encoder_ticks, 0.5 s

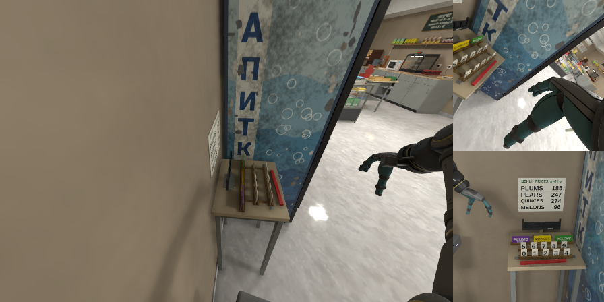R joints 21 -5 -6 87 17 65 -29, 446 -129 392, 0 0 -100, 100 0 0, 81, tips 13 -10 103, 18 89 104, 3 90 105. Torso joints 569. Base. Camera 24 184 709, 79 23 -57, 28 -96 0
2283,1992,1984,3038,2238,2786,1717,81,13,-10,103,18,89,104,3,90,105,569,0,0,2048

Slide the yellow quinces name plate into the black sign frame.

2282,1997,1985,3034,2237,2784,1719,81,13,-10,103,18,89,104,3,90,105,569,56,-5,2077
